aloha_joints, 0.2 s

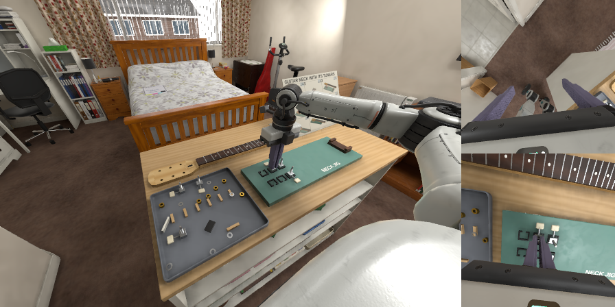R joints 85 74 -84 98 -91 91 29, 436 -429 52, 0 0 -100, -8 -100 0, 6. L joints 121 59 -102 99 -72 101 -92, 439 322 202, 0 0 -100, 74 -68 0, 128. Torso joints 365. Base. Camera 142 -46 466, 66 -42 -62, -54 -84 0
[2.104, 1.028, -1.788, 1.728, -1.259, 1.771, -1.611, 1.00, 1.487, 1.293, -1.465, 1.719, -1.592, 1.595, 0.507, 0.05, 0.365, 0.000, 0.000, 0.000]

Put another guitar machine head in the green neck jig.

[2.105, 1.028, -1.788, 1.729, -1.259, 1.771, -1.611, 1.00, 1.486, 1.293, -1.466, 1.719, -1.592, 1.594, 0.507, 0.20, 0.365, 0.000, 0.000, 0.000]
